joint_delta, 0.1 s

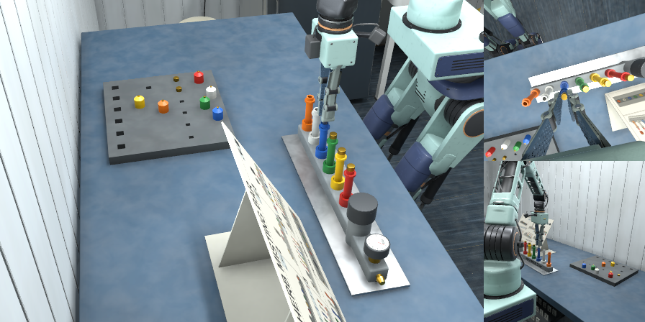R joints -48 31 -10 90 6 59 37, 429 352 159, 0 0 -100, -1 100 0, 14. Torso joints 373. Base. Camera 794 1314 834, -15 -77 -62, -98 20 -1

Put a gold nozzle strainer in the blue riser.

R501507501506501488499496 B500500500
